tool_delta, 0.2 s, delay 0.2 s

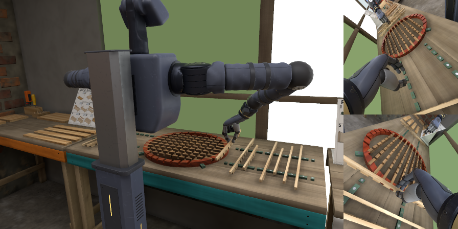R 274 411 1130, 0 100 0, -87 0 49, 4, tips 15 36 124, 24 55 126, 6 55 125, -9 40 59, -20 38 54. L -264 355 1477, 0 100 0, -86 0 50, 24, tips 14 -27 124, 24 -66 126, 6 -66 125, -9 -40 66, -22 -39 59. Base. Camera 1269, -1 23 97, 100 4 0

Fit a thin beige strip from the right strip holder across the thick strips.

R498605493500500500496t502517494i499491496m500493497r500500500l500501500 L499500500500500500501t500500500i500499500m500500500r500500500l500500500 B500500500
